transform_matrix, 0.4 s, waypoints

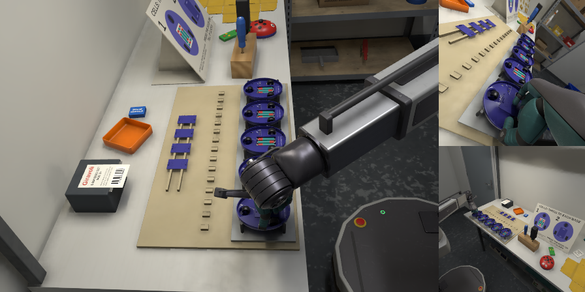R 558 268 51, 2 13 -99, -15 -98 -13, 12, tips 17 25 104, 18 69 105, 7 36 86, -9 32 78, -18 32 70. Base. Camera 546 790 778, 13 -71 -69, -99 -8 -10
matrix: 0.989 -0.148 0.024 0.558 -0.150 -0.980 0.128 0.268 0.005 -0.130 -0.992 0.051; gripper: 0.012; thumb: 0.017 0.025 0.104; index: 0.018 0.069 0.105; middle: 0.007 0.036 0.086; ring: -0.009 0.032 0.078; little: -0.018 0.032 0.070
base: 0.000 0.000 0.000

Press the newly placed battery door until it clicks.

matrix: 0.984 -0.177 0.028 0.557 -0.179 -0.973 0.148 0.269 0.002 -0.150 -0.989 0.037; gripper: 0.007; thumb: 0.017 0.028 0.104; index: 0.018 0.064 0.104; middle: 0.007 0.034 0.082; ring: -0.009 0.031 0.074; little: -0.017 0.031 0.066
